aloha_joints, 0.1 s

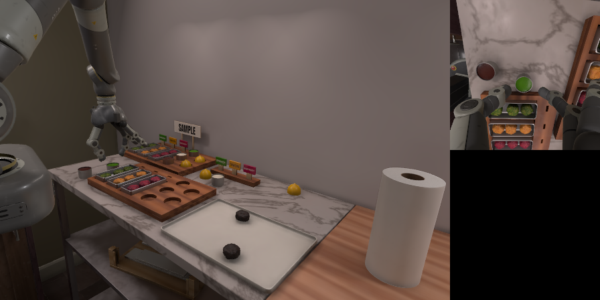R joints -27 36 26 105 -36 51 41, 428 401 76, 2 1 -100, 98 19 2, 54, tips 0 -39 176, 30 123 159, 0 38 178, -30 123 159. Torso joints 692. Base. Camera 85 -621 392, 63 73 -28, 76 -65 3
[-0.472, 0.624, 0.459, 1.824, -0.634, 0.889, 0.720, 0.35, 0.000, -0.039, 0.176, 0.030, 0.123, 0.159, 0.000, 0.038, 0.178, -0.030, 0.123, 0.159, 0.692, 0.000, 0.000, 0.000]

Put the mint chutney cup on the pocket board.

[-0.476, 0.639, 0.451, 1.832, -0.636, 0.863, 0.735, 0.35, 0.000, -0.039, 0.176, 0.030, 0.125, 0.156, 0.000, 0.038, 0.178, -0.030, 0.125, 0.156, 0.692, 0.000, 0.000, 0.000]
